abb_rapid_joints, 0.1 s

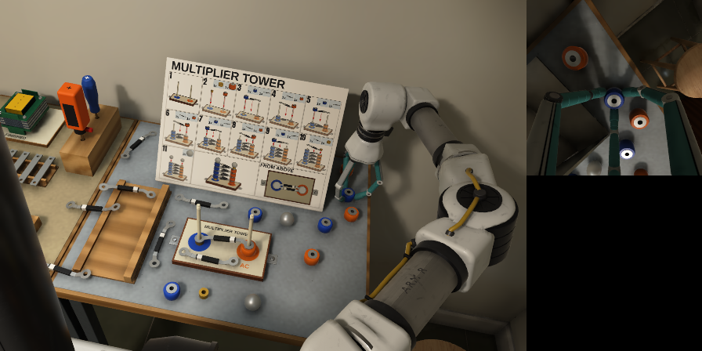R joints 102 41 -111 57 -77 79 -10, 697 -323 18, 0 0 -100, -92 -39 0, 30, tips 0 -22 200, 18 10 200, -19 11 200. Torso joints 269. Base. Camera -75 -163 870, 67 5 -74, 17 -98 9
MoveAbsJ [102.4,41.4,-110.7,56.9,-77.1,78.5,-9.6], vmax, fine, tool0;
g_MoveTo 29.9;
Set_thumb [0.0,-21.8,199.9];
Set_index [17.8,10.3,199.7];
Set_middle [-18.7,10.9,199.7];
Set_torso [268.5];
Set_base [0.0,0.0,0.0];

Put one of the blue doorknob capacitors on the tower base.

MoveAbsJ [103.7,41.5,-110.5,57.1,-77.0,79.9,-9.6], vmax, fine, tool0;
g_MoveTo 13.6;
Set_thumb [0.0,-12.5,197.0];
Set_index [5.8,3.3,195.7];
Set_middle [-11.2,6.0,196.7];
